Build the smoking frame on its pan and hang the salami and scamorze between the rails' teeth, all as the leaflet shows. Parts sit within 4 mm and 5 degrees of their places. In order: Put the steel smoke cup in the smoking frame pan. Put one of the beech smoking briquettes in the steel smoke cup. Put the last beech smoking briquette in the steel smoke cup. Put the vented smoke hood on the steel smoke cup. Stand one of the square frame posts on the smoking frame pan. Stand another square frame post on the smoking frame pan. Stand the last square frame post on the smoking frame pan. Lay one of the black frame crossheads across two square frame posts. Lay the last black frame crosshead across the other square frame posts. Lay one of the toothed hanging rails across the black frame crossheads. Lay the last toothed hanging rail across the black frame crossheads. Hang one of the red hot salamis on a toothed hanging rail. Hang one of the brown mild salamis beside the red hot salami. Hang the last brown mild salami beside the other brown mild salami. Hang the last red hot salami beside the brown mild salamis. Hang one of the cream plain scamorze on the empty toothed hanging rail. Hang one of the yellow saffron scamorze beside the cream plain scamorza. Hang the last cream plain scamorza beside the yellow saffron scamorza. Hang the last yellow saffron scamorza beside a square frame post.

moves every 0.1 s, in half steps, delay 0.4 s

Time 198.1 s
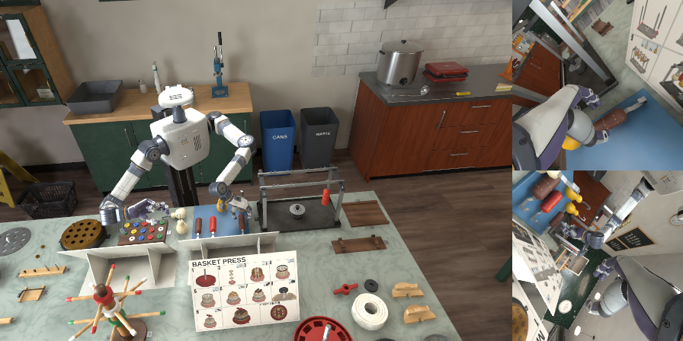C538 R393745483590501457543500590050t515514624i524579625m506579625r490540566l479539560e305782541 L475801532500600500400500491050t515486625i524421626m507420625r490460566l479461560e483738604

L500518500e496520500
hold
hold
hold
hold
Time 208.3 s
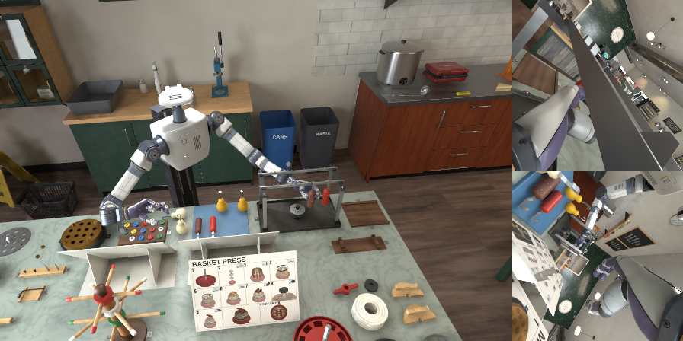C538 R393745483590501457543499590050t515514624i524579625m506579625r490540566l479539560e305783540 L563767532510500400400500490028t516475624i524432625m507432625r490457556l479460552e494788646

hold
L497498512
L496498526501500497500
L496500535
L495500533501500497500
L496504521
L499506512
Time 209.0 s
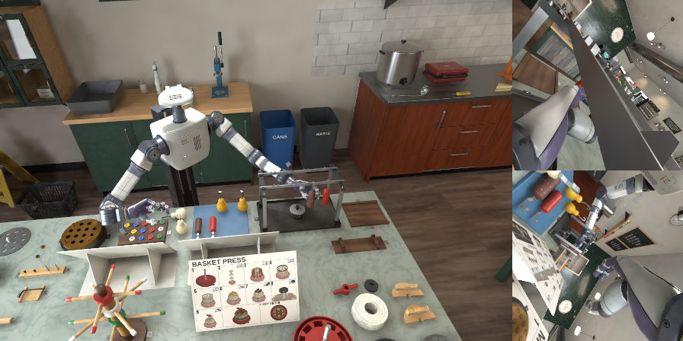C538 R393745483590501457543499590050t515514624i524579625m506579625r490540566l479539560e305783540 L563767532510500400400500490028t516475624i524432625m506432625r490457556l479462554e494788646

L500510504
L499510503
L498514501
L500514500
L499514498
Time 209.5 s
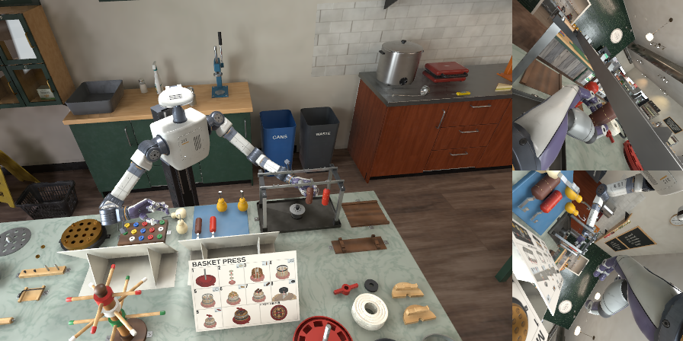C538 R393745483590501457543500590050t515514624i524579625m506579625r490540566l479539560e305783540 L562768539510501400401501490028t516475624i524432625m506432625r490457556l479462554e494790653

L499512498
L499510498
L502506499e501500502
Le503498501
hold
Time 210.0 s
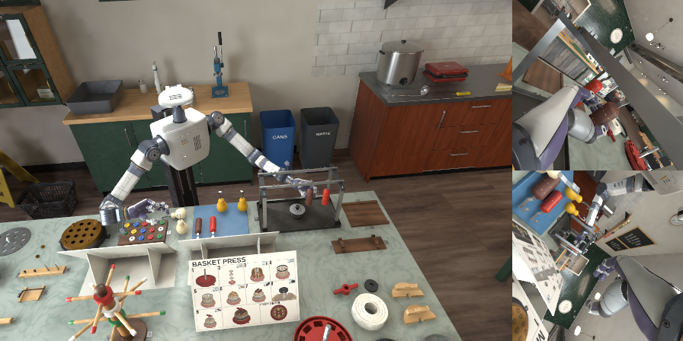C538 R393745483590501457543499590050t515514624i524579625m506579625r490540566l479539560e305783540 L562771539510501400401502490028t516475624i524432625m506432625r490457556l479462554e492792653

hold
hold
Lt502487497i499507498m500506498
Lt499500500i500501500m500501500
Lt500502500i500498500m500498500
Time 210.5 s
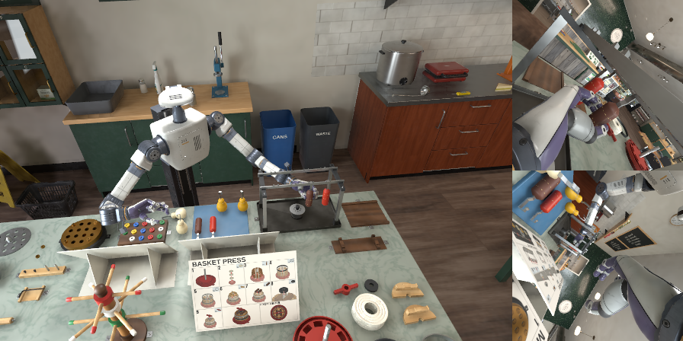C538 R393745483590501457543500590050t515514624i524579625m506579625r490540566l479539560e305783540 L562772539510501400401502490028t516475624i524432625m506432625r490457556l479462554e492792652

Lt500503500i500496500m500496500
Lt500509500i500489500m500489500r500501502l500500501
Lr500500504l500500502
Li500494500m500494500r500501504
Lt500502500i500499500l500500502
Lr500503504
Lr500502504l500500502
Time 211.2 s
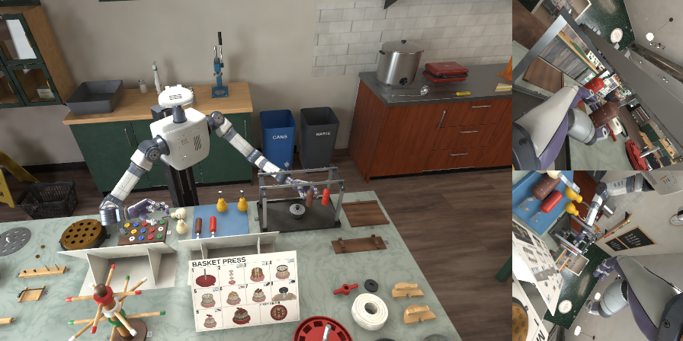C538 R393745483590501457543499590050t515514624i524579625m506579625r490540566l479539560e305783540 L562772538510501400400502490044t516483625i524423626m507424625r490457557l479462555e492792652

Lr500502503
Lr500500502
L499502507r500500502l500499501
L496502521
L496502541
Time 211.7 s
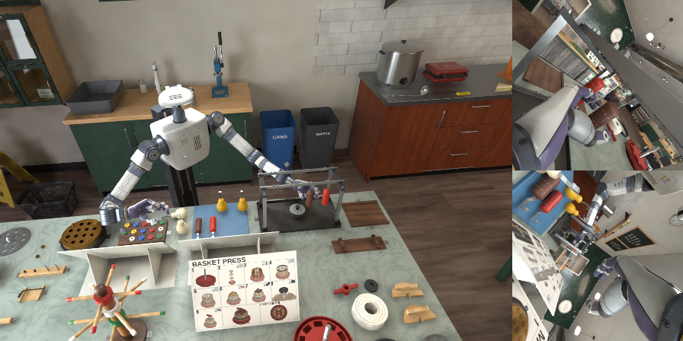C538 R393745483590501457543499590050t515514624i524579625m506579625r490540566l479539560e305783540 L562772538510501400401502490051t516486625i524421626m507420625r490460564l478462558e492792652

L493500558
L489504575500504504500e513502588
L484508588497510508500e519492612
L489514594496518511500
L497516593495530509500
L508514584495538504500
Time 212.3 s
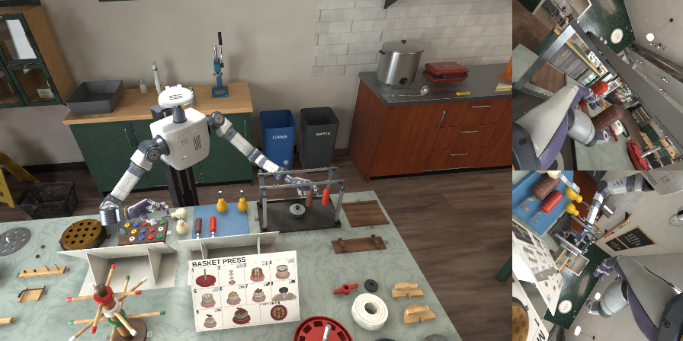C538 R393745483590501457543499590050t515514624i524579625m506579625r490540566l479539560e305783540 L561772545510501401401501490051t516486625i524421626m507420625r490460566l478461559e492794659

L518514571494540501500
L520512561493540499500
L514508553495540498500
L492504547495542498500
L459500542494542496500
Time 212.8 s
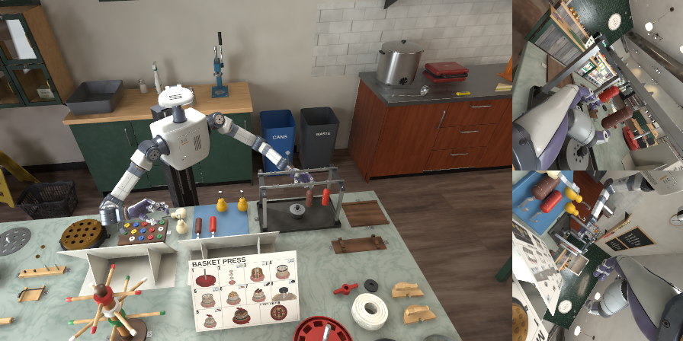C538 R393745483590501457543499590050t515514624i524579625m506579625r490540566l479539560e305783540 L559775566493498400400495507051t516486625i524421626m507420625r490460566l478461559e499785687

L427498532494538496500
L403492523494532496500
L390490513495528498500
L385488507497524497500
L385486502497520497500
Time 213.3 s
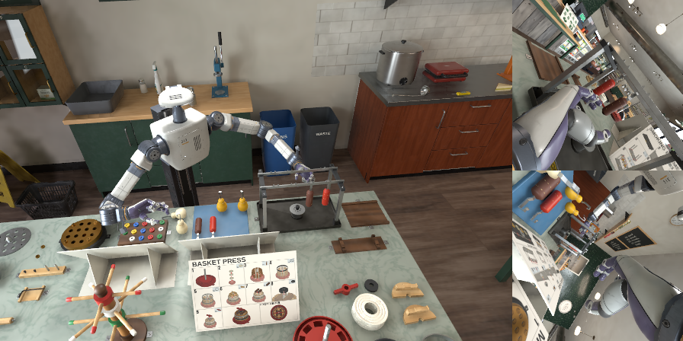C538 R393745483590501457543499590050t515514624i524579625m506579625r490540566l479539560e305783540 L557777579460493409409498540051t516486625i524421626m507420625r490460566l478461559e507767698

L387486502497516497500
L387486502497516497500
L386484500498514496500
L385482498500512496500
L385480498500510496500
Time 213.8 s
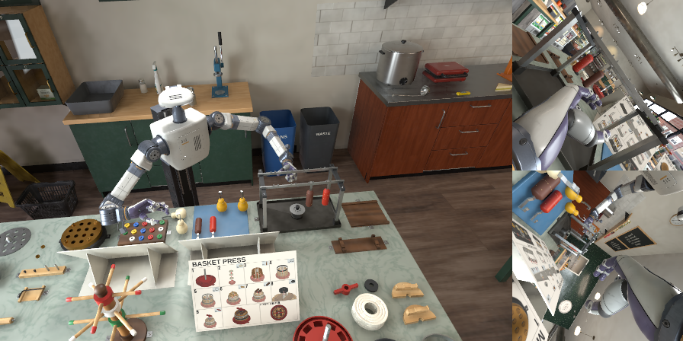C538 R393745483590501457543499590050t515514624i524579625m506579625r490540566l479539560e305783540 L530774583440491420420502560051t516486625i524421626m507420625r490460566l478461559e504764707

L387480495504506494500
L388478493506502493500
L398476492508500492500
L416478493508498492500
L446484495506498493500
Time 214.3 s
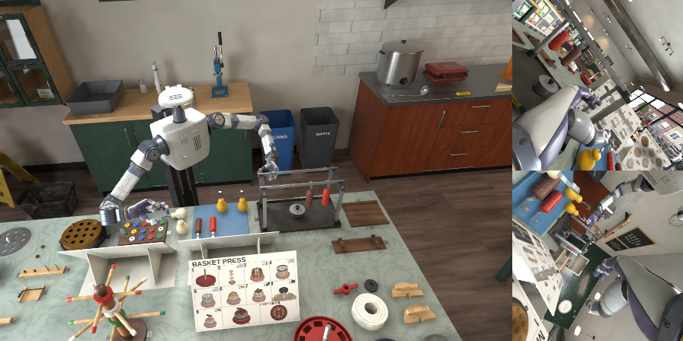C538 R393745483590501457543499590050t515514624i524579625m506579625r490540566l479539560e305783540 L502770583432492427426505568051t516486625i524421626m507420625r490460566l478461559e501764713

L474494496
hold
hold
hold
L501498502
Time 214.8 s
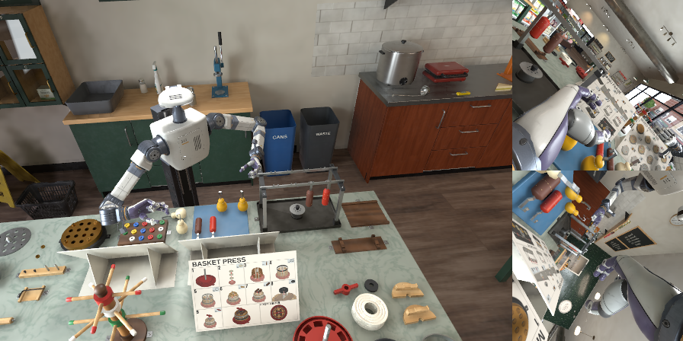C538 R393745483590501457543499590050t515514624i524579625m506579625r490540566l479539560e305783540 L480765582432500426427505568051t516486625i524421626m507420625r490460566l478461559e497770715

R500492500e500492500 L500492500e498494501
R500480500e500478500 L500480500e498482501
R500462500e500464500 L500464500e498466501
R500450500e501454497 L500450500e500454500
R500442500e500448496 L500442500e503448501
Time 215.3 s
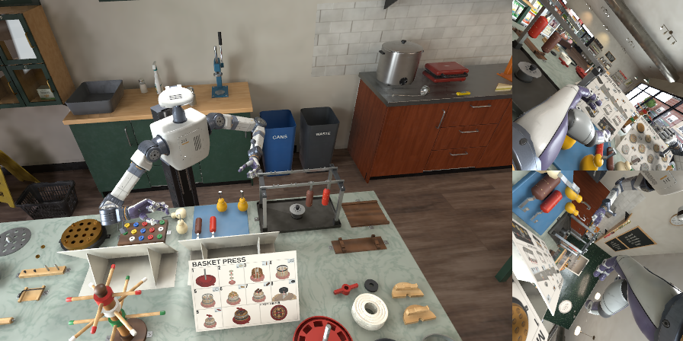C538 R393745483590501457543499590050t515514624i524579625m506579625r490540566l479539560e305783540 L479765581432501427427506568051t516486625i524421626m507420625r490460566l478461559e497770715

R500446500e499450498 L500446500e502450499
R500452500e500454500 L500452500e500454500
R500456500e500456500 L500456500e498456501
R500456500e500456500 L500456500e498456501
R500454500e500454500 L500456500e498456501
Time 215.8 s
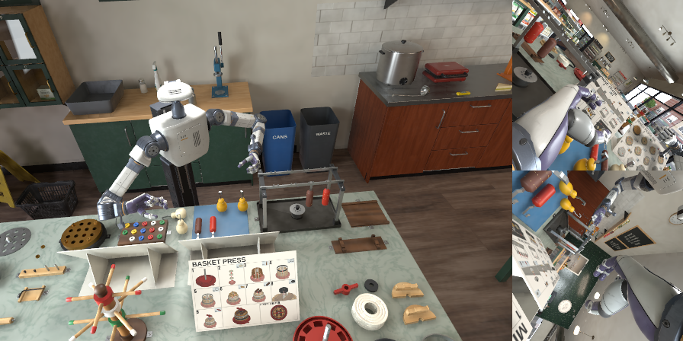C538 R393736483590501457543500590050t515514624i524579625m506579625r490540566l479539560e305774540 L479756581432501426427506568051t516486625i524421626m507420625r490460566l478461559e497762715

R500454500e500454500 L500454500e498454501
R500454500e500454500 L500454500e498454501
R500454500e500454500 L500454500e498454501
R500460500e499456503 L500460500e498456501
R500472500e501464506 L500472500e496462502
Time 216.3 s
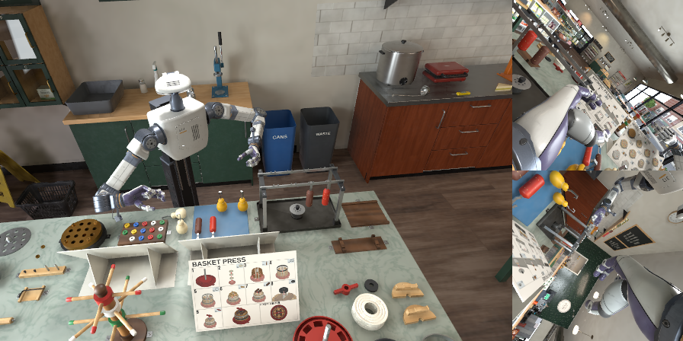C538 R393724483590501457543499590050t515514624i524579625m506579625r490540566l479539560e305763540 L479745581432501427427506568051t516486625i524421626m507420625r490460566l478461559e497751715

L500486500
L500496500
hold
hold
hold
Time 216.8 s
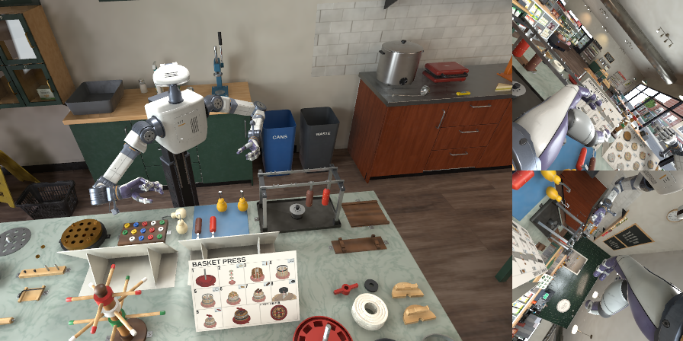C538 R393714483590501457543500590050t515514624i524579625m506579625r490540566l479539560e305752540 L479735581432501427427506568051t516486625i524421626m507420625r490460566l478461559e497740715

hold
B500500495
B501501481
B502502463
B502504448
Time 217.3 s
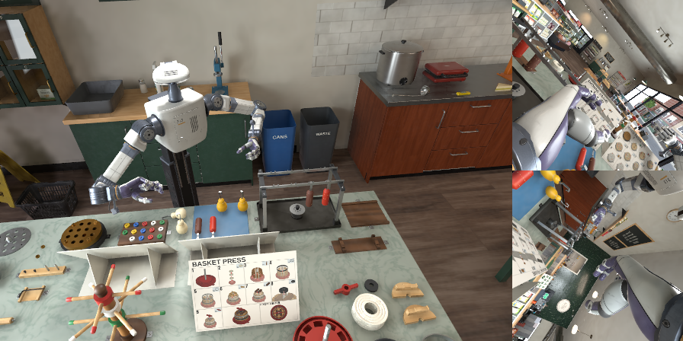C538 R393714483590501457543499590050t515514624i524579625m506579625r490540566l479539560e305751541 L479734581432501427427506568051t516486625i524421626m507420625r490460566l478461559e497739715

B502504438
B503504434
B503504435
B502504444
B501503458
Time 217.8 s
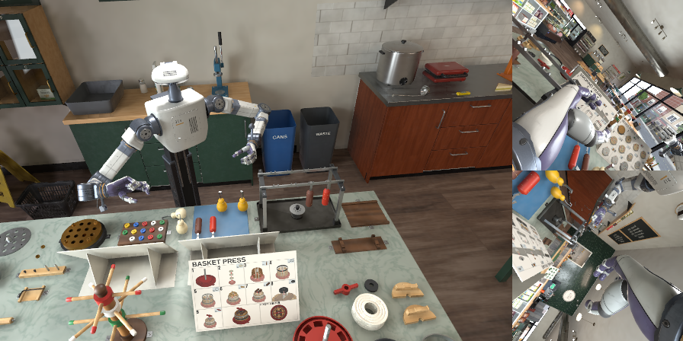C538 R375714483584501446554499584050t515514624i524579625m506579625r490540566l479539560e297751548 L472734570424501435435506576051t516486625i524421626m507420625r490460566l478461559e504739704

R501498502 B501501476
hold
hold
hold
hold
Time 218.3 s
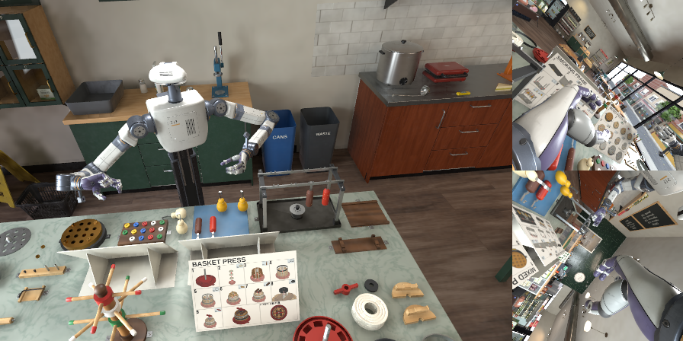C538 R345714487572501431569499572050t515514624i524579625m506579625r490540566l479539560e280751569 L458734554413501452452506587051t516486625i524421626m507420625r490460566l478461559e516739676

hold
hold
L497504508497502497500
L497508519494504492500
L496516537489510485500
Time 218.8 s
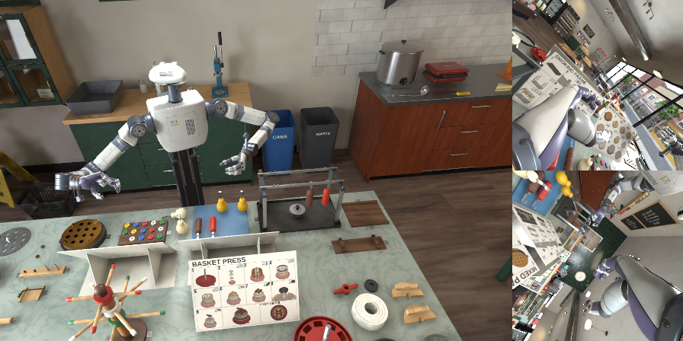C538 R344714487572501430570500572050t515514624i524579625m506579625r490540566l479539560e279751570 L457734554412501452452506588051t516486625i524421626m507420625r490460566l478461559e516739674

L496520550484514479500
L497520552482518475500
L495516544483522470500
L497512532485524470500
L500508524486526469500
L500504515489526470500
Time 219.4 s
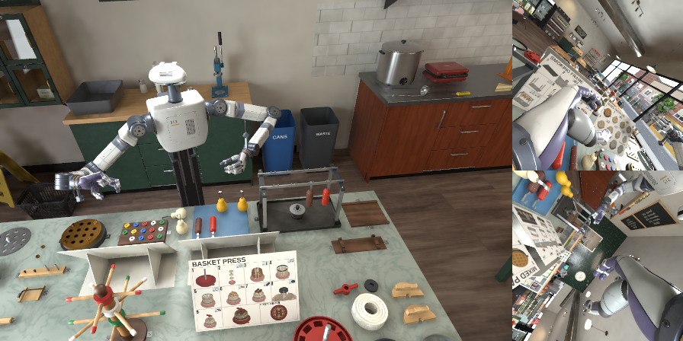C538 R344714487572501430570500572050t515514624i524579625m506579625r490540566l479539560e279751570 L456737560410506456458516589051t516486625i524421626m507420625r490460566l478461559e520729677

L502502510488526468500
L502500504488526468500
L502500499488526468500
L498502495489526470500
L493508490489526470500
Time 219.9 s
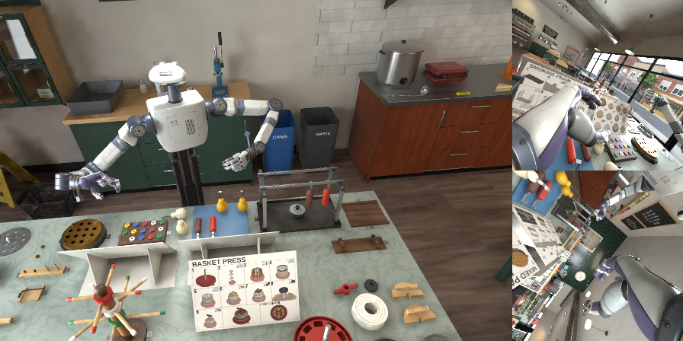C538 R344714487572501430570499572050t515514624i524579625m506579625r490540566l479539560e279751570 L456740568407524473482535592051t516486625i524421626m507420625r490460566l478461559e522718677

L488516483488526468500
L484522479488526468500
L478526475489526470500
L474532470489526470500
L470536467489526470500
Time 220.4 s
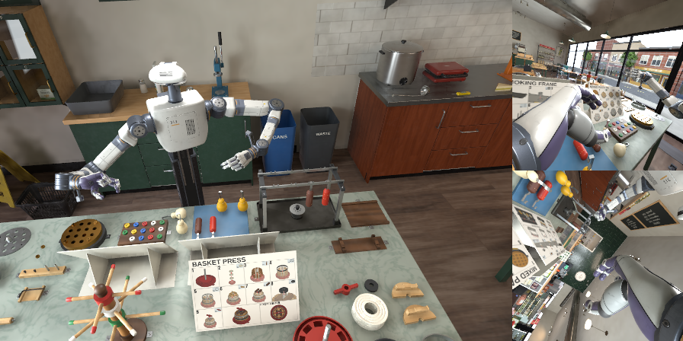C538 R344714487572501430570499572050t515514624i524579625m506579625r490540566l479539560e279751570 L456742568412546489512545589051t516486625i524421626m507420625r490460566l478461559e524717671

L467540464487526471500
L463544461487526471500
L463548460487526471500
L459550457487528471500
L458552455487528471500
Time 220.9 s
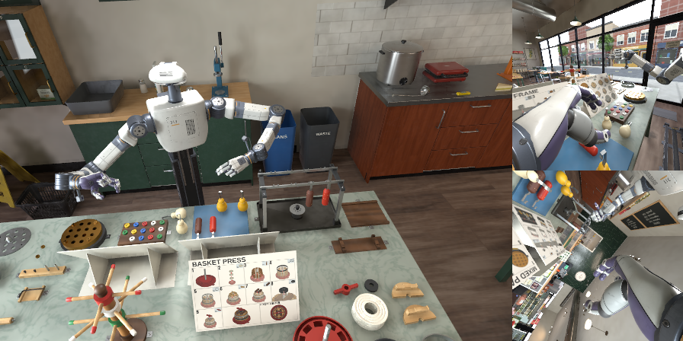C538 R344714487572501430570500572050t515514624i524579625m506579625r490540566l479539560e279751570 L451750563425567502543546578051t516486625i524421626m507420625r490460566l478461559e525719655

L456556454487526471500
L453558453486526469500
L451558454487526471500
L450558452487526471500
L450562452487526471500
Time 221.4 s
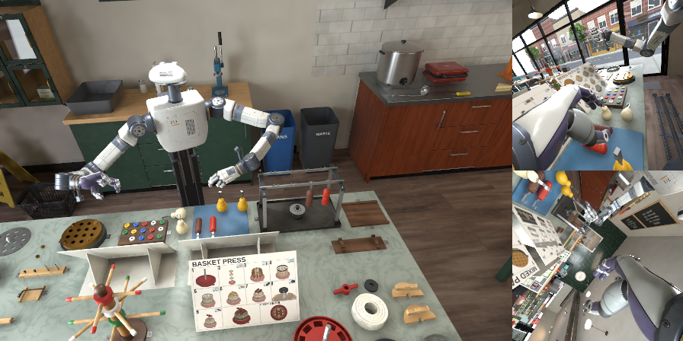C538 R344714487572501430570500572050t515514624i524579625m506579625r490540566l479539560e279751570 L442762553445583509569540560051t516486625i524421626m507420625r490460566l478461559e522722633

L452562451485528472500
L451562449485528472500
L450562450485528472500
L449564453487526471500
L451564454488524473500
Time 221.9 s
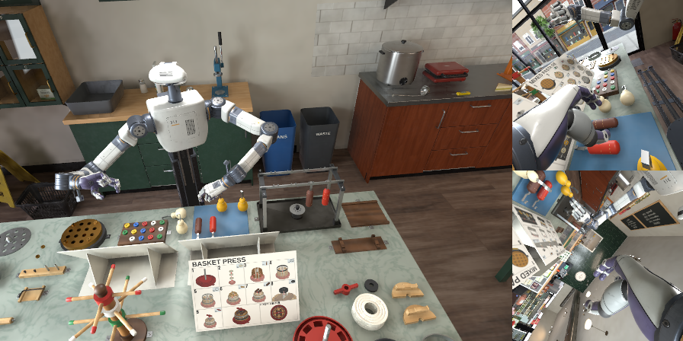C538 R344714487572501430570500572050t515514624i524579625m506579625r490540566l479539560e279751570 L432777541469595510589525539051t516486625i524421626m507420625r490460566l478461559e512723610

L462562464490518478500
L476554476492512486500
L492534491495506493500
L497514497
hold
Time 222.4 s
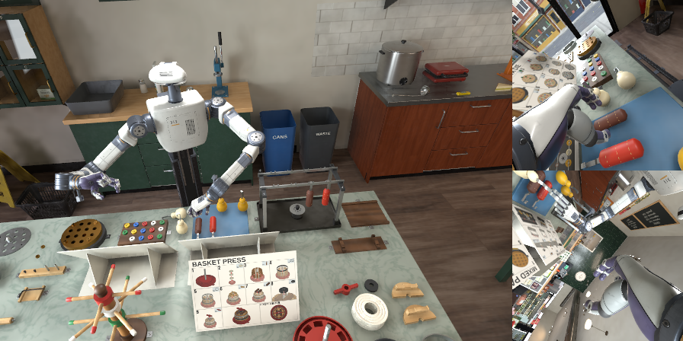C538 R344714487572501430570500572050t515514624i524579625m506579625r490540566l479539560e279751570 L421793529494600503599506515051t516486625i524421626m507420625r490460566l478461559e494724591

hold
hold
L500518500
L500536500
L500544500500498500500
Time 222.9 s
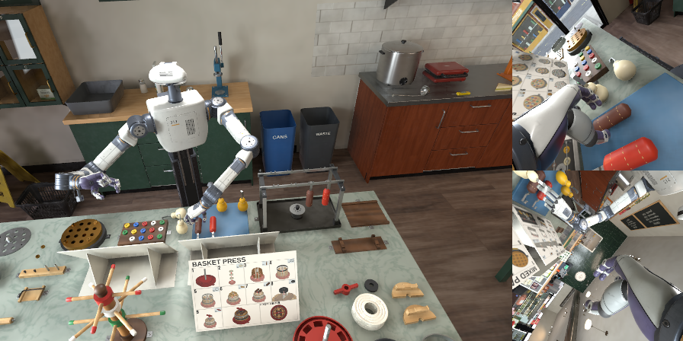C538 R344714487572501430570500572050t515514624i524579625m506579625r490540566l479539560e279751570 L418800526500600500600500509051t516486625i524421626m507420625r490460566l478461559e488727587

L499536498
L500528500
L500524500
L500516500
hold
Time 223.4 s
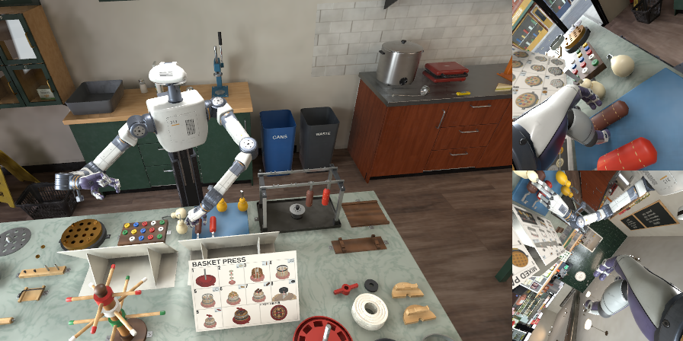C538 R344714487572501430570499572050t515514624i524579625m506579625r490540566l479539560e279751570 L418807526500600500599500510051t516486625i524421626m507420625r490460566l478461559e486730587

hold
hold
Lt499488500i500512500m500511500
hold
Lt500488499i500513499m500512500
Lt500496499i500502499m500505500
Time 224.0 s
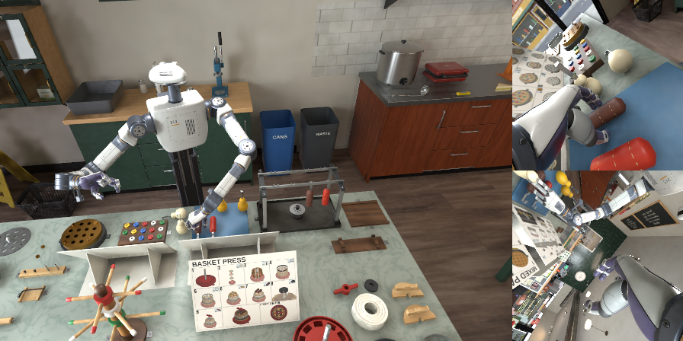C538 R344714487572501430570499572050t515514624i524579625m506579625r490540566l479539560e279751570 L417811526500600500599500510051t516486625i524421626m507420625r490460566l478461559e485733587

Lt501495499i499503499m499501499
Lt501485496i498507498m499504497r500499498l501500498
Lt502476493i498512497m499509496r500500497
Lt502475492i498514496m500511496r500500497l501499497
Lr500500497
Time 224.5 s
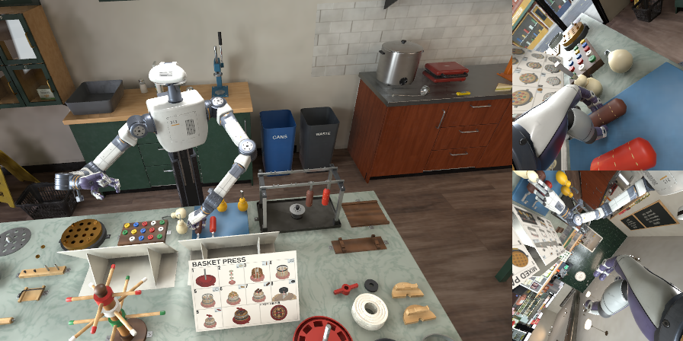C538 R344714487572501430570499572050t515514624i524579625m506579625r490540566l479539560e279751570 L417811526500600500599500510031t515477625i524431625m507431626r490460566l478461559e485733587

Lr500500497l500500498
Lr500500497l500500498
Lr500500497l500500498
hold
Lr500499497l500499498
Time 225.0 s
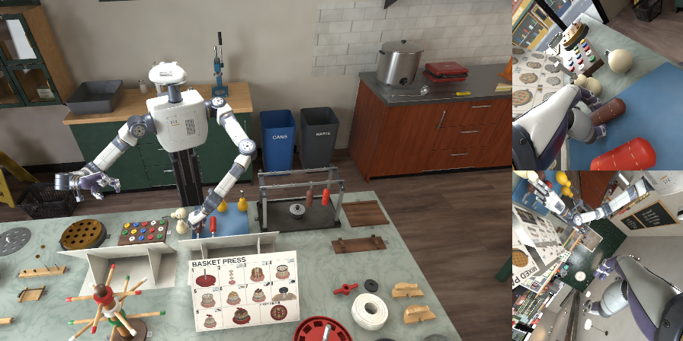C538 R344714487572501430570499572050t515514624i524579625m506579625r490540566l479539560e279751570 L417811526500600500599500510028t514475624i523432625m507431625r490460562l479460556e485733587

L500484500
L500456500499500503500
L507426501496502506500m499512496r499499499l500499499
L515410504492506512500
L526406508487508519500
L533408512482510528500r500498499l500500499
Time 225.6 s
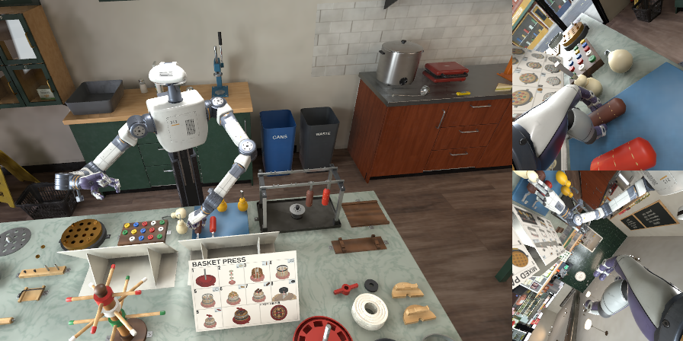C538 R344714487572501430570499572050t515514624i524579625m506579625r490540566l479539560e279751570 L417810526500600500599500510028t514475624i523432625m507431624r491459557l479459552e485733587

L542410521479510531500
L549408533476510530500
L556408543474506525500
L560410552472502521500
L562422562470502517500
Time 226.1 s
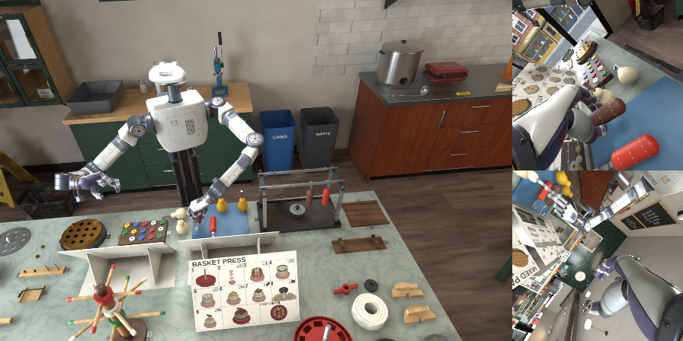C538 R344714487572501430570499572050t515514624i524579625m506579625r490540566l479539560e279751570 L421790527488599491599512505028t514475624i523432625m506431625r490458556l478458551e496726593

L565438570466502513500
L552460558473500508500
L528482534484500503500
hold
hold
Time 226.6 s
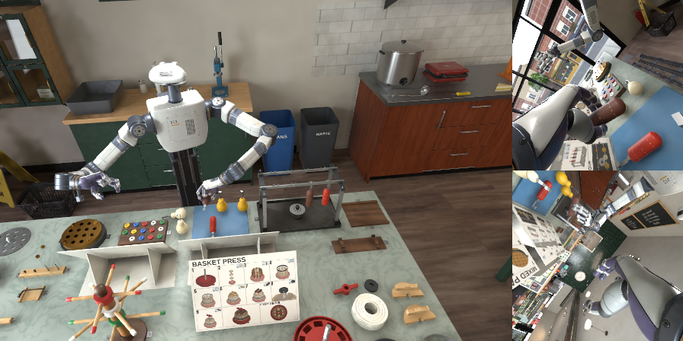C538 R344714487572501430570499572050t515514624i524579625m506579625r490540566l479539560e279751570 L434768537468590470595532495028t514475624i523432625m506432625r490457556l478458551e514726616

hold
hold
hold
hold
L502500499
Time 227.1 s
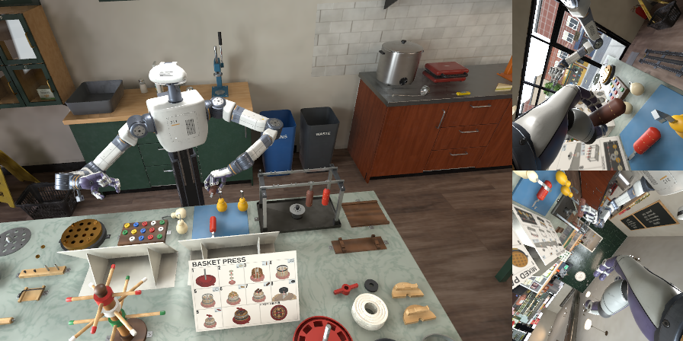C538 R344714487572501430570499572050t515514624i524579625m506579625r490540566l479539560e279751570 L440762544465584458594534490028t514475624i523432625m506432625r490457556l478458551e520726629

hold
hold
hold
L520498526486502502500
L541498550470504500500
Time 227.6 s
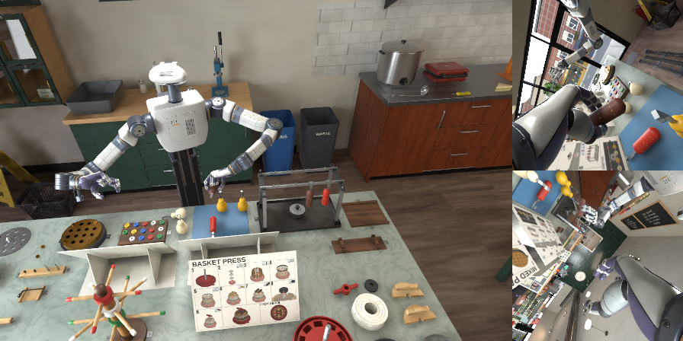C538 R344714487572501430570500572050t515514624i524579625m506579625r490540566l479539560e279751570 L440762544465584459594534490028t514475624i523432625m506432625r490457556l478458551e520726629

L555502565461504500500
L552506564458504499500
L549514557458504499500
L547520552460506498500t501476492m500511496
L546524550459506496500
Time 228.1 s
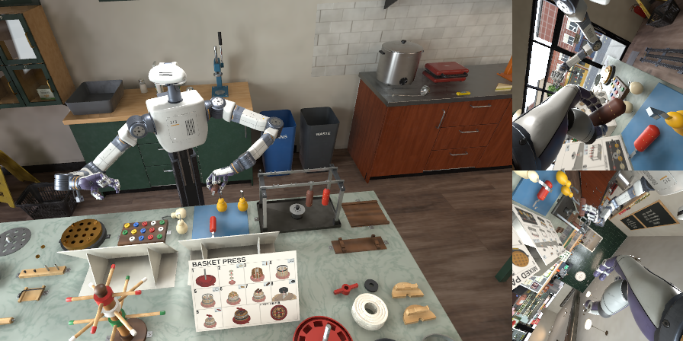C538 R344714487572501430570499572050t515514624i524579625m506579625r490540566l479539560e279751570 L444762548464580452593533486028t514475624i523432625m506432625r490457556l478458551e521727636

L544524551459506496500
L544526551459506496500
L549528551459506496500
L554528548458506494500
L560528548458504494500
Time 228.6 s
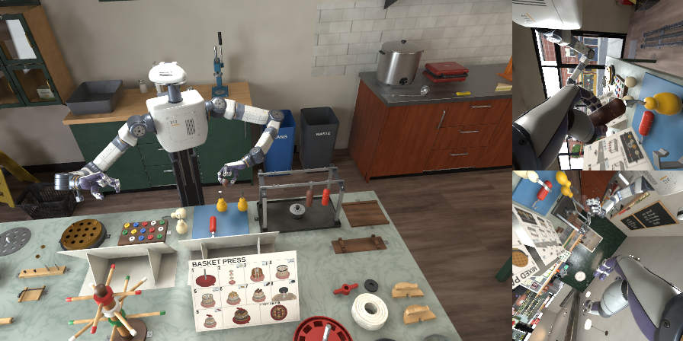C538 R344714487572501430570499572050t515514624i524579625m506579625r490540566l479539560e279751570 L456765561463559429593524472028t514475624i523432625m506431625r490457556l478458551e523728662

L573528547458504494500
L584528546459502496500
L598524540463500496500
L606520532470498496500
L607512519479496498500
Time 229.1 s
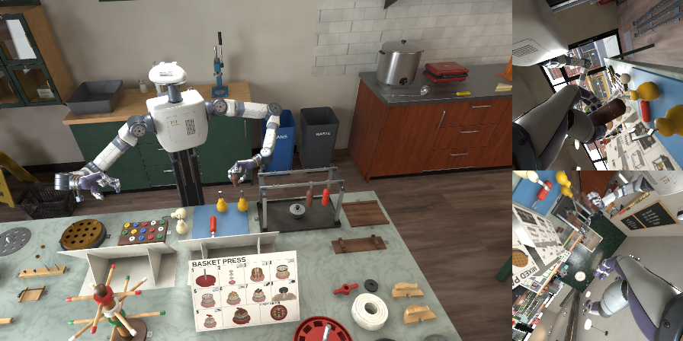C538 R344714487572501430570499572050t515514624i524579625m506579625r490540566l479539560e279751570 L469770572461533414592510462028t514475624i523432625m506431625r490457556l478458551e521725678

L596506506488494499500
L591502497497494499500
L587504490500492500500
L587510484502490499500
L580520478504488498500
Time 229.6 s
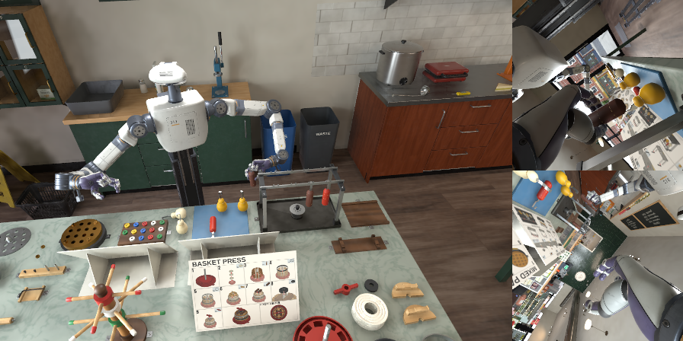C538 R344714487572501430570499572050t515514624i524579625m506579625r490540566l479539560e279751570 L492775581462510408592497462028t514475624i523432625m506431625r490457556l478458551e519723683

L566532467505488496500t503476493
L552544455506486493500
L540550437509480490500e499534452
L537544420511476486500
L546514410514472487500
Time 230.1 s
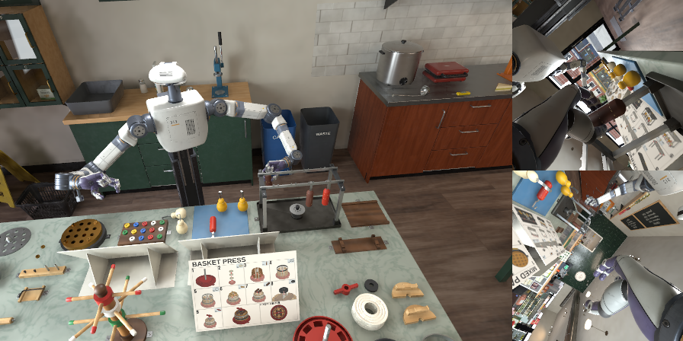C538 R344714487572501430570499572050t515514624i524579625m506579625r490540566l479539560e279751570 L514777579469509405595496469028t514475624i523432625m506431625r490457556l478458551e519729678

L554482409514470492500
L554468409505470498500
L549472408496474502500
L539486411485480506500
L532494414480484509500
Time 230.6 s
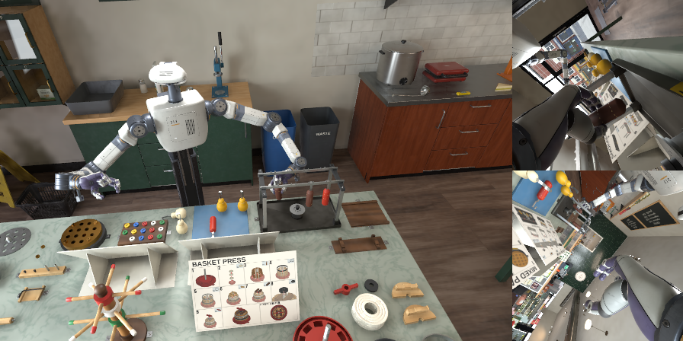C538 R344714487572501430570500572050t515514624i524579625m506579625r490540566l479539560e279751570 L526786563486518403598490484028t514475624i523432625m506432625r490457556l478458551e519737666

L523502422476488510500
L519500435478490510500
L515490450482492508500
L512480462487494506500
L506468478492496501500
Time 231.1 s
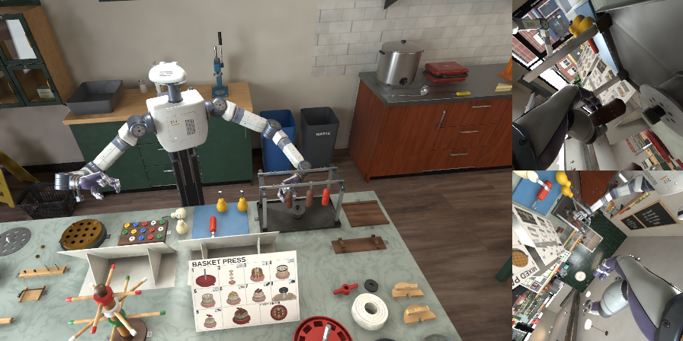C538 R344714487572501430570500572050t515514624i524579625m506579625r490540566l479539560e279751570 L538781541504514401600493503028t514475624i523432625m506432625r490457556l478458551e517742651

L502462490
L502458499498498501500
L502458504
L500458504
L500460504
